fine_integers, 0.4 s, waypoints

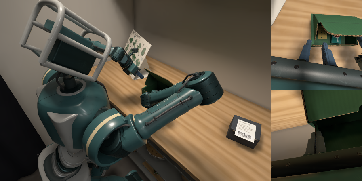R 487 -106 119, 89 3 -46, -4 100 -1, 2. L 443 96 195, 61 -12 -79, -19 -98 0, 28. Base. Camera -88 -502 687, 51 62 -60, 76 -65 -3
48703,-10595,11910,-445,20475,103,174,44315,9598,19507,28977,-2771,10003,2768,0,0,0

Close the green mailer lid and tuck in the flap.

48708,-10598,11908,-428,20455,126,0,43050,7112,25575,26729,-9792,4897,3168,-4,8,3
